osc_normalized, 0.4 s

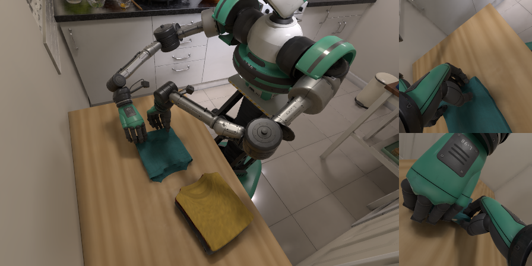R 539 -79 834, -1 22 -98, 1 98 22, 4, tips 17 41 123, 21 61 126, 4 59 125, -13 54 122, -27 55 109. L 433 -80 838, 0 30 -95, -1 95 30, 24, tips 15 -27 124, 21 -66 125, 4 -67 125, -13 -67 122, -27 -69 109. Base. Camera 687 429 1485, -43 -49 -76, -83 55 11

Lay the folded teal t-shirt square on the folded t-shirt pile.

[0.000, 0.000, 0.000, 0.000, 0.000, 0.000, 1.00, 0.000, 0.000, 0.000, 0.000, 0.000, 0.000, 0.000, 0.000, 0.000, 0.000, 0.000, 0.000, 0.000, 0.000, 0.000, 0.001, 0.008, -0.030, 0.000, 0.000, 0.000, 0.37, -0.001, 0.016, 0.000, 0.000, -0.014, 0.000, 0.000, -0.016, 0.000, 0.000, -0.017, 0.000, -0.005, -0.015, 0.000, 0.000, 0.000, 0.000]
